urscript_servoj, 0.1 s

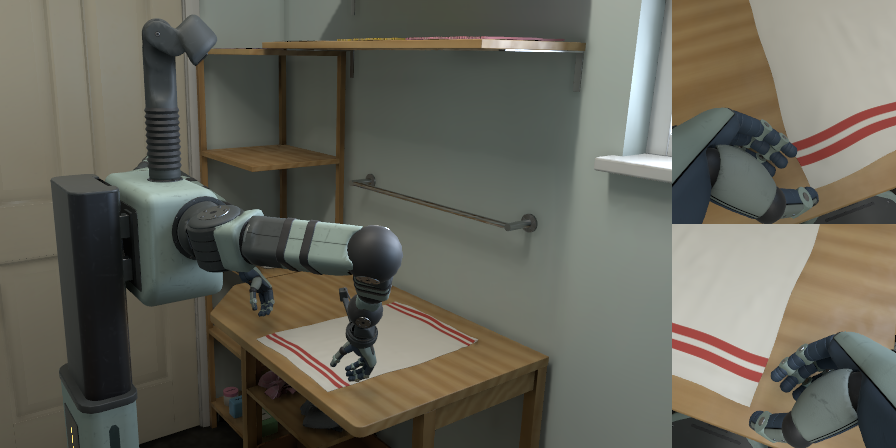R joints 105 66 43 124 31 7 -15, 360 -188 70, -37 60 -71, 84 -12 -54, 30, tips 12 18 105, 18 60 105, 4 60 105, -11 61 102. L joints 102 68 48 124 34 6 -16, 362 191 75, -36 -62 -70, -83 -12 54, 30, tips 12 -18 105, 18 -61 106, 3 -61 105, -10 -61 102. Torso joints 737. Base. Camera -393 -1246 726, 55 80 -25, 82 -57 1
servoj([1.8362, 1.1487, 0.7476, 2.1697, 0.5485, 0.1154, -0.2630]) # right
rq_move(161) # right
set_thumb([0.012, 0.018, 0.105]) # right
set_index([0.018, 0.060, 0.105]) # right
set_middle([0.004, 0.060, 0.105]) # right
set_ring([-0.011, 0.061, 0.102]) # right
servoj([1.7876, 1.1942, 0.8325, 2.1660, 0.5912, 0.0992, -0.2763]) # left
rq_move(161) # left
set_thumb([0.012, -0.018, 0.105]) # left
set_index([0.018, -0.061, 0.106]) # left
set_middle([0.003, -0.061, 0.105]) # left
set_ring([-0.010, -0.061, 0.102]) # left
set_torso([0.737])
set_base([0.000, 0.000, 0.0000])

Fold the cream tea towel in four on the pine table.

servoj([1.8570, 1.1438, 0.7635, 2.2220, 0.5866, 0.1973, -0.3351]) # right
rq_move(160) # right
set_thumb([0.013, 0.018, 0.105]) # right
servoj([1.8216, 1.1847, 0.8308, 2.2186, 0.6188, 0.1852, -0.3600]) # left
rq_move(160) # left
set_torso([0.736])
